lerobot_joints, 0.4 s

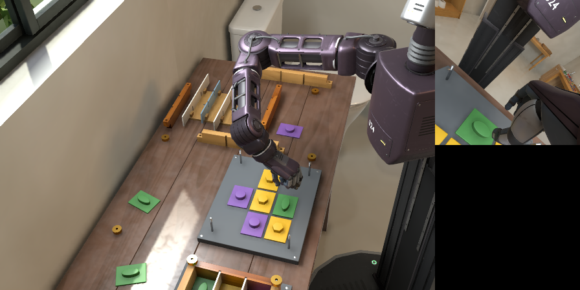R joints 84 39 -103 112 119 -69 -87, 324 -55 108, -2 2 -100, -86 50 3, 21, tips 13 16 105, 12 63 105, 6 36 62, -8 34 56, -18 33 50. Torso joints 692. Base. Camera 615 807 1076, -10 -74 -67, -98 20 -7
{"j1.pos": 84.5, "j2.pos": 38.6, "j3.pos": -103.4, "j4.pos": 112.5, "j5.pos": 119.0, "j6.pos": -68.9, "j7.pos": -86.8, "grip.pos": 26, "thumb_x.pos": 12.9, "thumb_y.pos": 15.7, "thumb_z.pos": 104.5, "index_x.pos": 12.5, "index_y.pos": 62.9, "index_z.pos": 105.0, "middle_x.pos": 5.5, "middle_y.pos": 36.2, "middle_z.pos": 62.1, "ring_x.pos": -8.0, "ring_y.pos": 33.5, "ring_z.pos": 55.5, "little_x.pos": -17.7, "little_y.pos": 32.9, "little_z.pos": 49.9, "t1.pos": 691.9, "forward.pos": 0.0, "left.pos": 0.0, "turn_left.pos": 0.0}

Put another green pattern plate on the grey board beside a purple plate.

{"j1.pos": 84.4, "j2.pos": 37.9, "j3.pos": -103.4, "j4.pos": 111.9, "j5.pos": 119.3, "j6.pos": -69.0, "j7.pos": -86.6, "grip.pos": 27, "thumb_x.pos": 12.9, "thumb_y.pos": 15.4, "thumb_z.pos": 104.5, "index_x.pos": 12.4, "index_y.pos": 62.8, "index_z.pos": 105.0, "middle_x.pos": 5.5, "middle_y.pos": 36.2, "middle_z.pos": 62.2, "ring_x.pos": -8.1, "ring_y.pos": 33.6, "ring_z.pos": 55.7, "little_x.pos": -17.4, "little_y.pos": 32.8, "little_z.pos": 50.5, "t1.pos": 691.9, "forward.pos": 5.1, "left.pos": 6.7, "turn_left.pos": 0.8}
